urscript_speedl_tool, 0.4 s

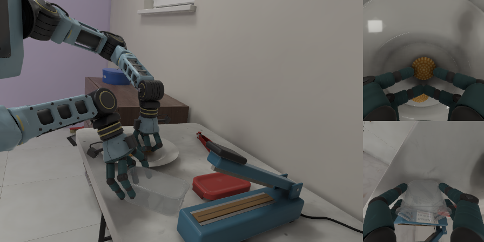R -72 355 548, 49 86 -15, 28 0 96, 58, tips 19 -38 131, 19 36 131, -19 49 131, -19 -49 131. L -78 378 792, 0 100 0, 60 0 -80, 29, tips 19 23 109, 19 -23 109, -19 -5 110, -19 6 110. Camera 387, 4 30 95, 99 -14 0

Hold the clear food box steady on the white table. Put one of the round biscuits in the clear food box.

speedl(in_tool([-0.001, -0.022, 0.000, -0.20, 0.01, -0.33]), a=5) # right
rq_move(126) # right
set_thumb([0.000, 0.000, 0.000]) # right
set_index([0.000, 0.000, 0.000]) # right
set_middle([0.000, 0.000, 0.000]) # right
set_ring([0.000, 0.000, 0.000]) # right
speedl(in_tool([-0.018, 0.084, -0.130, 0.01, -0.01, -0.23]), a=5) # left
rq_move(197) # left
set_thumb([0.000, 0.000, 0.000]) # left
set_index([0.000, 0.000, 0.000]) # left
set_middle([0.000, 0.000, 0.000]) # left
set_ring([0.000, 0.000, 0.000]) # left
